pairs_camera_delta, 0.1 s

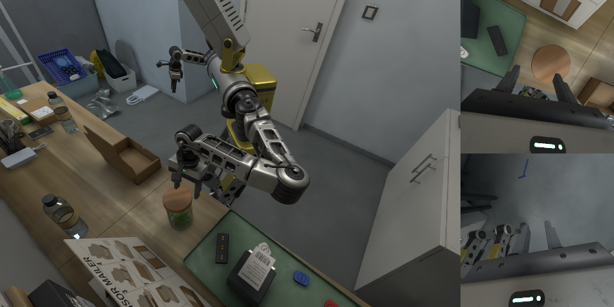R -336 -381 1325, -23 71 67, -31 -70 64, 30. L -143 120 741, -15 79 60, -89 -37 27, 68. Base. Camera 1602, 7 -69 -72

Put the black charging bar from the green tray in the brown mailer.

R: position x=+0 y=+0 z=+0 | L: position x=+31 y=+37 z=-30 rotation rx=+0.3 ry=-5.0 rz=-5.6 | base forward=+0 left=+0 turn_left=+0.0
